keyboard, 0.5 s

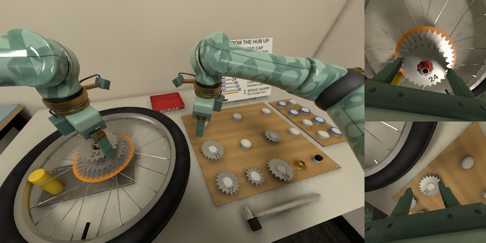R 62 305 307, -1 100 0, 27 0 96, 57. L -226 287 225, -1 100 0, 81 1 -59, 99. Base. Head -14 43. Camera 440, 0 68 73, 100 0 0

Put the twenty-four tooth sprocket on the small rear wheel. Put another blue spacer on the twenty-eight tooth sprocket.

L> f10 s1 x10
